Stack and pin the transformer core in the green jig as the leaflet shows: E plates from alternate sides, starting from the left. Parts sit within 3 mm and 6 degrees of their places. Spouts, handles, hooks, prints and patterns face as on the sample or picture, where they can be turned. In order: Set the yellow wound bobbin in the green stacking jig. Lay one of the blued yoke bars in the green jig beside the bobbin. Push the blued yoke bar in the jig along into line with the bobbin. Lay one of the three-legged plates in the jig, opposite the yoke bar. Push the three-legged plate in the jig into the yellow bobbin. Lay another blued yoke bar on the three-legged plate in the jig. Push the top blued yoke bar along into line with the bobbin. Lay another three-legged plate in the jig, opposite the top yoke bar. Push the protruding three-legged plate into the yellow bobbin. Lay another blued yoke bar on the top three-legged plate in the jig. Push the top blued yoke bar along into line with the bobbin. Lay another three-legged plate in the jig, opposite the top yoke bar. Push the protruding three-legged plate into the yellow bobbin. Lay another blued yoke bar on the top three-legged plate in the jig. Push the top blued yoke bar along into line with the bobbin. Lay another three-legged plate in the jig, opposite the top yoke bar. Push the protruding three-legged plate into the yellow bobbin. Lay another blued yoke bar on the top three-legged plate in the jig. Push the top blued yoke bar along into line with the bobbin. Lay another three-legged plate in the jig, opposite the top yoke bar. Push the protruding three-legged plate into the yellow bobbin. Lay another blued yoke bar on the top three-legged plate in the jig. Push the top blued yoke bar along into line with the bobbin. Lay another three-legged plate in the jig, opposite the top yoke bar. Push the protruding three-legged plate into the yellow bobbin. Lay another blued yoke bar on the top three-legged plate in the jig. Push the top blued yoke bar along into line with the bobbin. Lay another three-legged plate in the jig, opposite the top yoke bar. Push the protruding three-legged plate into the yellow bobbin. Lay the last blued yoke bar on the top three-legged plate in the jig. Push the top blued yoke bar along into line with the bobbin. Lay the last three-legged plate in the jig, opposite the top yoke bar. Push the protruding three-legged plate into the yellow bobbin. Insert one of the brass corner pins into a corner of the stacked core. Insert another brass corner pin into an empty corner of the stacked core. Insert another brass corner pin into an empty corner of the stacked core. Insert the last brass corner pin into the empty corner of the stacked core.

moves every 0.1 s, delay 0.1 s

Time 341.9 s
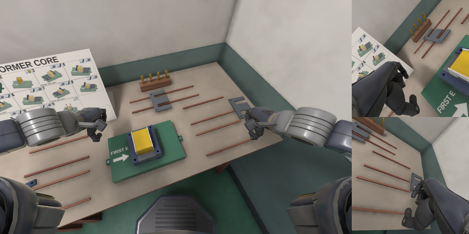C555 R563622317500600500500500600016t517525607i517569607m507544574r490540566l479539559e622548243 L428622318500600500500500400028t516483606i516423607m506456574r490460566l478461559e369544245 E500555

B493497572
B494497568
B495498561
B496498552
B496499542
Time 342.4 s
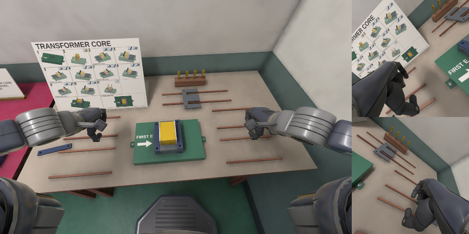C555 R563622318500600500500500600016t517525607i517569607m507544574r490540566l479539559e622548243 L428622318500600500500500400028t516483606i516423607m506456574r490460566l478461559e369544245 E500555

B497499530
B498500516
hold
hold
hold
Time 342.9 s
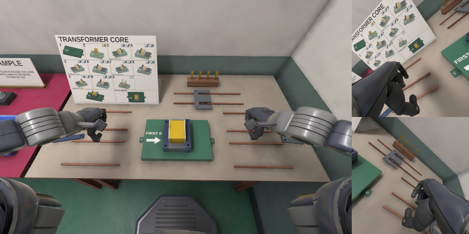C555 R563622318500600500500500600016t517525607i517569607m507544574r490540566l479539559e622548243 L428622318500600500500500400028t516483606i516423607m506456574r490460566l478461559e369544245 E500555

hold
hold
L510498504
L520497511500500499500
L531499518500500498500
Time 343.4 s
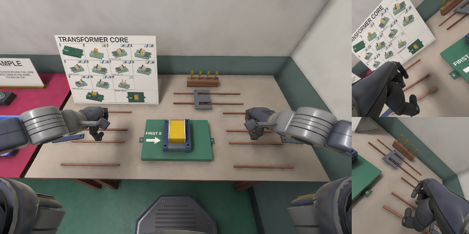C555 R563622318500600500500500600016t517525607i517569607m507544574r490540566l479539559e622548243 L432622321501600500500500400028t516483606i516423607m506456574r490460566l478461559e370546252 E500555

L538501523500500497500e511514556
L542503524500500497500e516515559
L544504524500500498500e520516558
L544504525501500498500e526515555
L544505525501500497500e530516549
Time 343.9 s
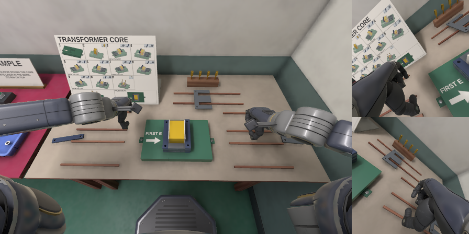C555 R563622317500600500500500600016t517525607i517569607m507544574r490540566l479539559e622548243 L455624334505600500500500400028t516483606i516423607m506456574r490460566l478461559e379554282 E500555

L544506525500500497500e532515544
L543506525500501497500e534514539
L543506525501501497500e535512535
L543507525501500497500
L543507525500500497500
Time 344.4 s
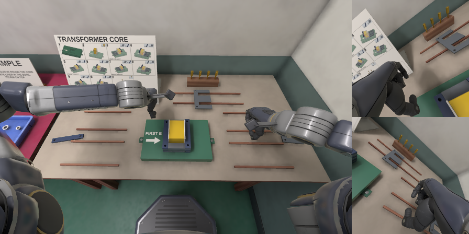C555 R563621317500600500500500600016t517525607i517569607m507544574r490540566l479539559e622548243 L479627348510599500499500400028t516483606i516423607m506456574r490460566l478461559e398561302 E500555

L543507524500500497500e539512524
L543507524501500497500e540510521
L543507525501500497500e541510518
L542508525501500497500e541510515
L542509525501500497500e542510512
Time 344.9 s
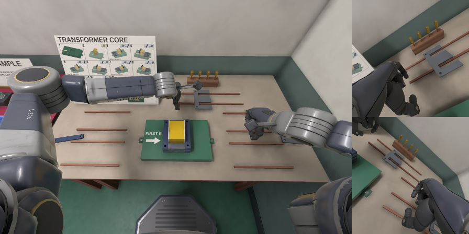C555 R563622317500600500500500600016t517525607i517569607m507544574r490540566l479539559e622548243 L503632362515599499499499400028t516483606i516423607m506456574r490460566l478461559e420567313 E500555

L542509525501500497500e543511509
L541509524501500497500e543509506
L537509522
L532508520501500498500
L525508515
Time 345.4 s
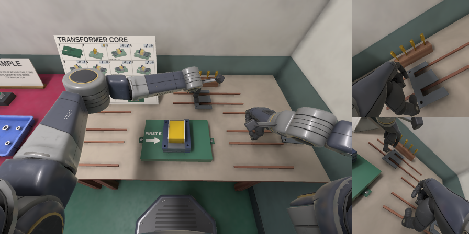C555 R563622317500600500500500600016t517525607i517569607m507544574r490540566l479539559e621548243 L525637374519598499499499400028t516483606i516423607m506456574r490460566l478461559e443572316 E500555

L517508511501500498500
L507505505
L501500501
L499498500
hold
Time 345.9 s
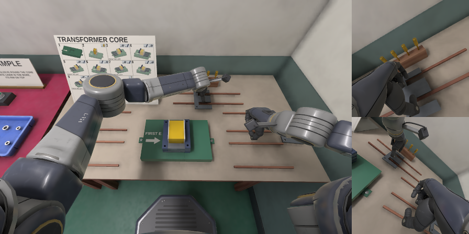C555 R562622317500600500500500600016t517525607i517569607m507544574r490540566l479539559e622548243 L530640377520598500499500400028t516483606i516423607m506456574r490460566l478461559e449574315 E500555

L499501499
L499509499
L498517499499501499500
L498519499e503508498
L498516499
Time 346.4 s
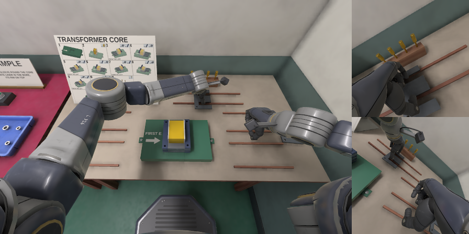C555 R563622317500600500500500600016t517525607i517569607m507544574r490540566l479539559e621548243 L529646377521598499498499400028t516483606i516423607m506456574r490460566l478461559e450577315 E500555

L499509499
hold
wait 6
L498500499
hold
L499501499
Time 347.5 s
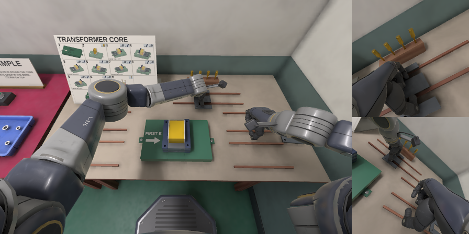C555 R563622317500600500500500600016t517525607i517569607m507544574r490540566l479539559e621548243 L529648378521598499498499400028t516483606i516423607m506456574r490460566l478461559e450578315 E500555

hold
hold
L499499498
L499498498
L499497499501500500500
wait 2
